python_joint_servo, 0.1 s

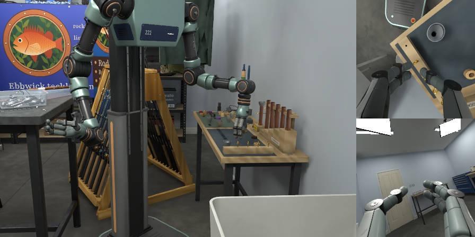R joints -41 7 69 67 103 81, 79 -489 225, 29 -84 45, -86 -44 -27, 31, tips 0 -25 145, 12 23 147, -12 23 147. L joints -5 12 94 19 -89 -80, 393 277 91, 1 -13 -99, -15 98 -13, 16, tips 0 17 145, 12 -16 146, -12 -16 146. Torso joints 905. Base. Camera 1120 -992 496, -65 73 -22, 74 67 1
right.servo_j([-0.709, 0.117, 1.211, 1.177, 1.796, 1.412])
right.gripper.move(0.031)
right.move_thumb(0.000, -0.025, 0.145)
right.move_index(0.012, 0.023, 0.147)
right.move_middle(-0.012, 0.023, 0.147)
left.servo_j([-0.081, 0.212, 1.643, 0.337, -1.548, -1.405])
left.gripper.move(0.016)
left.move_thumb(0.000, 0.017, 0.145)
left.move_index(0.012, -0.016, 0.146)
left.move_middle(-0.012, -0.016, 0.146)
torso.move(0.905)
base.move(0.000, 0.000, 0.000)

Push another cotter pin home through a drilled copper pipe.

right.move_index(0.012, 0.024, 0.147)
left.servo_j([-0.074, 0.213, 1.630, 0.369, -1.549, -1.399])
left.gripper.move(0.017)
left.move_thumb(0.000, 0.018, 0.145)
left.move_index(0.012, -0.017, 0.147)
